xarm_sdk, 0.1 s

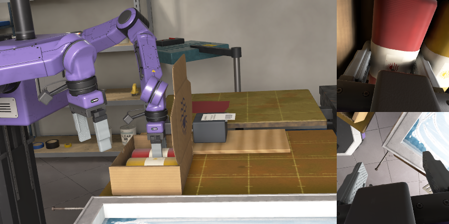R 446 -355 196, 5 8 -100, 81 -59 -1, 94. L 491 -38 30, 0 0 -100, 15 -99 0, 65. Base. Camera 948 -1259 527, -31 91 -26, 95 30 -8
right.set_servo_cartesian([446.5, -354.9, 196.4, -179.6, -5.1, 54.1])
right.set_gripper_position(850)
left.set_servo_cartesian([491.2, -38.3, 30.4, 179.8, -0.3, 8.8])
left.set_gripper_position(586)
base.move(0.0, 0.0, 0.0)

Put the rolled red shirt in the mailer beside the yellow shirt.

left.set_servo_cartesian([491.3, -38.4, 30.2, 179.8, -0.2, 8.8])
left.set_gripper_position(721)
